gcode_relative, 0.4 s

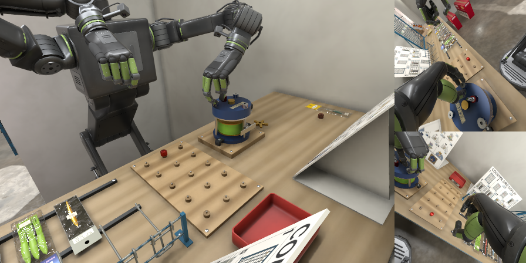R 384 -121 233, 0 0 -100, 100 8 0, 13, tips 18 27 106, 18 67 108, 6 43 74, -10 40 66, -22 39 60. L 468 115 156, 0 2 -100, 9 100 2, 16, tips 13 -32 124, 24 -63 125, 6 -62 124, -10 -43 56, -22 -42 50. Base. Camera 920 -343 408, -67 55 -49, 66 75 -7

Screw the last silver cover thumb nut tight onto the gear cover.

T1 G91 G1 X0.0 Y0.0 Z0.0 A0.0 B0.0 C0.0 S13.6
T2 G91 G1 X-0.9 Y0.5 Z1.3 A-0.4 B-0.4 C36.5 S15.4
T2 M100 (thumb) 0.3 1.3 -0.1
T2 M100 (index) 0.2 -1.3 0.1
T2 M100 (ring) 0.0 0.6 1.1
